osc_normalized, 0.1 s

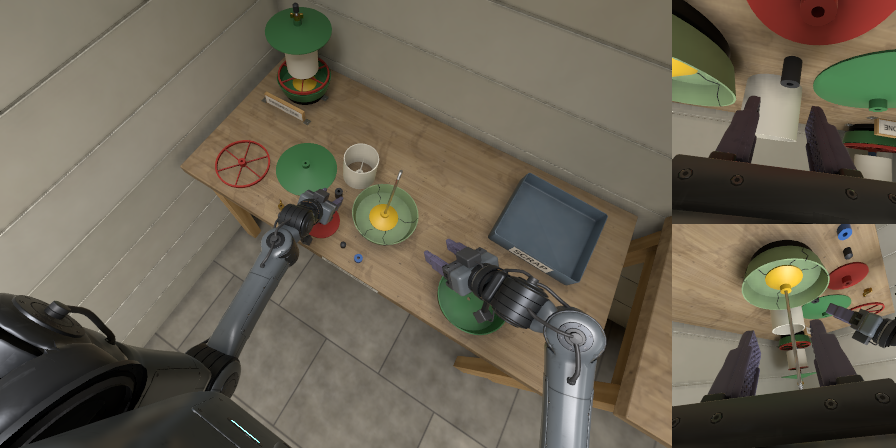R 499 -68 234, 35 61 -71, -87 50 0, 50. L 537 257 94, 74 1 -68, -2 100 0, 46. Base. Camera 207 30 907, 31 19 -93, 54 -84 0

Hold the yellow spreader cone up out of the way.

[0.000, 0.000, 0.000, 0.000, 0.000, 0.000, -0.06, 0.021, -0.152, 0.014, -0.002, -0.010, -0.073, 0.02, 0.000, 0.000, 0.000]
